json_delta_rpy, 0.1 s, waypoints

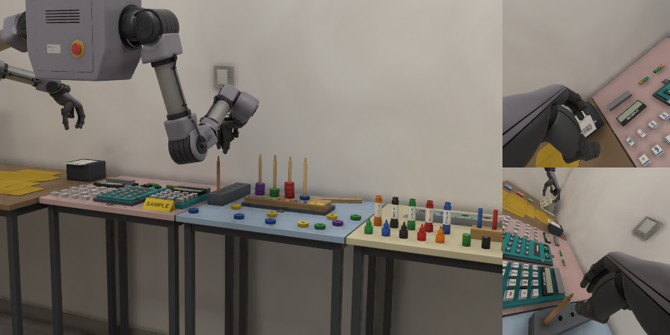R 475 -184 202, 17 23 -96, 58 76 28, 24, tips 15 28 124, 22 66 125, 5 66 126, -11 40 66, -27 38 59. L 439 462 244, 0 0 -100, -100 0 0, 48, tips 15 -15 124, 23 -78 125, 5 -78 125, -11 -40 66, -27 -38 59. Base. Camera -1507 -1339 526, 87 46 -17, 47 -88 1

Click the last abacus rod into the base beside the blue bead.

{"right": {"position": {"x": -4.2, "y": 14.7, "z": -2.4}, "rotation": {"roll": 0.0, "pitch": 0.2, "yaw": -0.1}, "thumb": {"thumb_x": -0.1, "thumb_y": -0.4, "thumb_z": 0.1}, "index": {"index_x": 0.0, "index_y": 0.4, "index_z": 0.6}, "middle": {"middle_x": 0.0, "middle_y": 0.2, "middle_z": 0.1}, "ring": {"ring_x": -0.3, "ring_y": 0.2, "ring_z": -1.1}, "little": {"little_x": 0.0, "little_y": -0.2, "little_z": -0.8}}, "left": {"position": {"x": -0.1, "y": -0.2, "z": -0.2}, "rotation": {"roll": -0.2, "pitch": 0.2, "yaw": 0.4}, "thumb": {"thumb_x": 0.4, "thumb_y": 0.2, "thumb_z": 0.0}, "middle": {"middle_x": 0.0, "middle_y": 0.2, "middle_z": 0.1}, "ring": {"ring_x": -0.1, "ring_y": 0.0, "ring_z": 0.1}, "little": {"little_x": -0.1, "little_y": 0.0, "little_z": 0.1}}, "base": {"forward": 0.2, "left": -0.2, "turn_left": 0.1}}
